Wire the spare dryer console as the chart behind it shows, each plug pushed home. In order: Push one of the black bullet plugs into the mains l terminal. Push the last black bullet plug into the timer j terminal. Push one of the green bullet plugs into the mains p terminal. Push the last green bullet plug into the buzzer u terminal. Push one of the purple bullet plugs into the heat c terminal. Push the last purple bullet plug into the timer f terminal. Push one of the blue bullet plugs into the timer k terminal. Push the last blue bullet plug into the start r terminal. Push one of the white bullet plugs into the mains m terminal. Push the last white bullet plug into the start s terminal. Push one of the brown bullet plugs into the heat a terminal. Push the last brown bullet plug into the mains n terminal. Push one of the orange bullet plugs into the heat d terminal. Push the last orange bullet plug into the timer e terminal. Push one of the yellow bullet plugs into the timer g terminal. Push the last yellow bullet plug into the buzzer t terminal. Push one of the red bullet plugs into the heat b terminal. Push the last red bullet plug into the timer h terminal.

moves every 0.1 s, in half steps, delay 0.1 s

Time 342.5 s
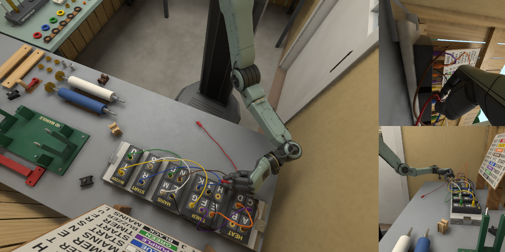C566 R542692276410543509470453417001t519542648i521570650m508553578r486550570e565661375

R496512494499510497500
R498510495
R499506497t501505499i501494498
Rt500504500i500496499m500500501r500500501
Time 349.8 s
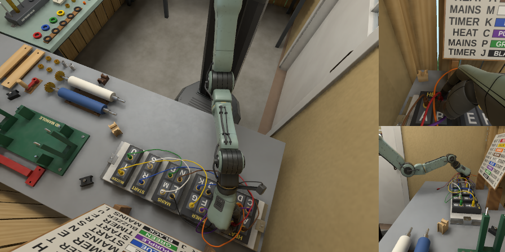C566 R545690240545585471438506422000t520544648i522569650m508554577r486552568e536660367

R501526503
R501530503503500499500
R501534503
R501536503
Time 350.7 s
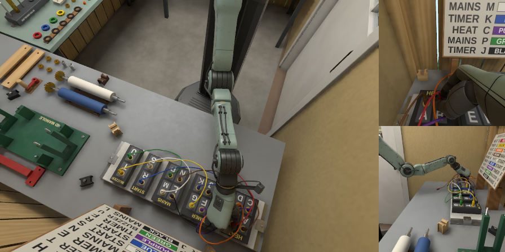C566 R545692240545584470438505422000t521544648i522569650m508554576r486552567e536661368

R501516503t499498499i499501499m500500507r500497508
R499508502t499491500i498509500m500499508r500499507
R497498503t499489501i498509500r500499508
R496486505498500499500t499490501i498509500m500500503r500499508
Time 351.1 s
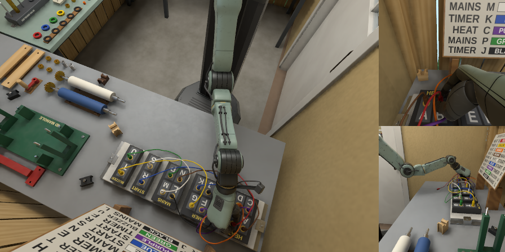C566 R544692241545584471438506422008t520537648i521576650m508552584r486549576e536661368

R490468508498500499500t500496501i500503501m500500503r500499508
R481454513t500500501i500500501
R476436520t500502500i500498500m499500503
R477424527m499500503r500500499
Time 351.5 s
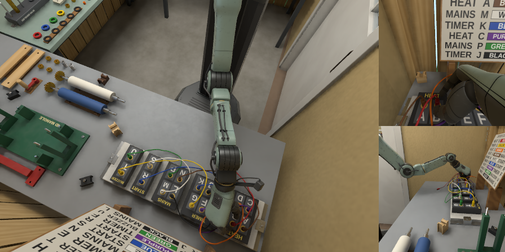C566 R542684243545584470438505422014t519533649i521579651m508552587r486548584e535662369

R486422540r500500497
R497426556
R514440570r500500497
R527454580
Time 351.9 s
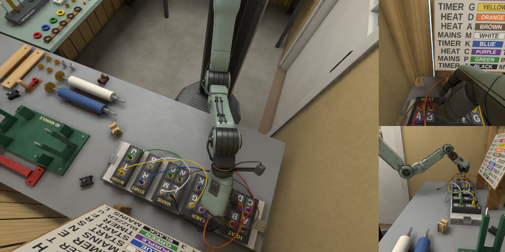C566 R539667253545584469438504422012t519535649i520578650m508552589r486548581e534664372

R533472578505498504500r500500499
R529486568508498510500
R524502553513496519500
R518516539517494525500
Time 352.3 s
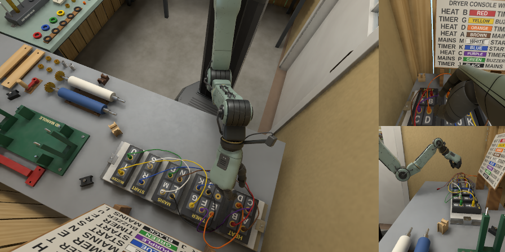C566 R545662270540587472438503422012t519535649i520578650m508552589r486548580e538668378

R514526528518494528500
R513530525519494531500
R513530525520494533500
R512530523520494533500
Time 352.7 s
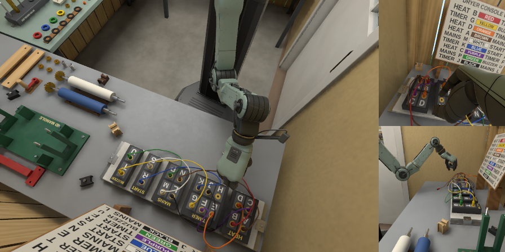C566 R547668277520597486441501419012t519535649i520578650m508552589r486548580e544668378

R512530523519494531500
R512532523519494531500
R511532525518494532500
R513532525518494532500
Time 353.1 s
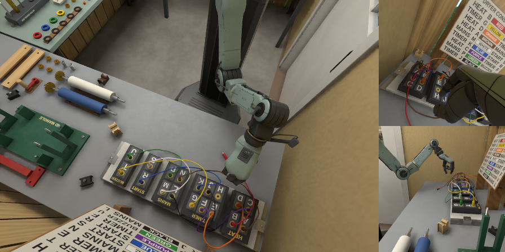C566 R548675283496600501445498417012t519535649i520578650m508552589r486548580e550668379

R513534525518494532500
R512534523519494531500
R511534525519494531500
R511534525518494532500
